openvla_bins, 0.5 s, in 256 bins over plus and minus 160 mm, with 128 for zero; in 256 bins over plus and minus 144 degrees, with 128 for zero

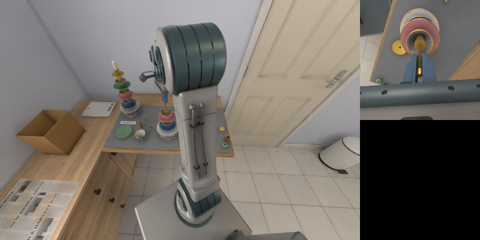R -78 -105 682, 0 67 74, -47 -65 59, 7. Base. Head -31 48. Camera 1554, 0 -67 -74

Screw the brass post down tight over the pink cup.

128 128 128 128 164 167 0 128 128 128 128 128
